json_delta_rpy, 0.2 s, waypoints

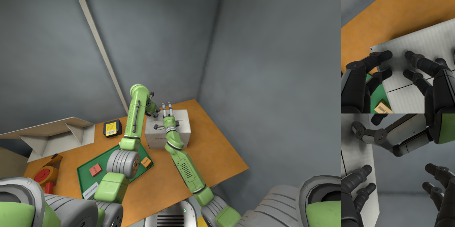R 606 24 285, 98 18 -6, 6 1 100, 88, tips 18 -51 147, 18 53 146, -18 53 147, -18 -50 148. L 623 117 240, 34 -11 -94, -31 -95 -1, 19, tips 19 18 147, 18 -18 147, -18 -18 147, -18 18 147. Base. Head 0 48. Camera 106 -1 810, 67 0 -74, 0 -100 0

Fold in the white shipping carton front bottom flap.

{"right": {"position": {"x": 2.3, "y": 0.0, "z": -7.6}, "rotation": {"roll": 0.0, "pitch": -0.3, "yaw": -0.1}, "grip": 0.72, "thumb": {"thumb_x": 0.0, "thumb_y": -1.9, "thumb_z": -0.5}, "index": {"index_x": 0.0, "index_y": -0.2, "index_z": -0.4}, "middle": {"middle_x": 0.0, "middle_y": 0.0, "middle_z": -0.5}, "ring": {"ring_x": 0.0, "ring_y": -5.7, "ring_z": -1.0}}, "left": {"position": {"x": -1.4, "y": 1.8, "z": -7.5}, "rotation": {"roll": 0.1, "pitch": 0.7, "yaw": -0.1}, "grip": 0.17, "thumb": {"thumb_x": 0.0, "thumb_y": 2.6, "thumb_z": 0.0}, "index": {"index_x": 0.0, "index_y": -3.2, "index_z": 0.1}, "middle": {"middle_x": 0.0, "middle_y": -0.3, "middle_z": 0.5}, "ring": {"ring_x": 0.0, "ring_y": 3.7, "ring_z": 1.0}}, "base": {"forward": 0.1, "left": -0.2, "turn_left": 0.0}}
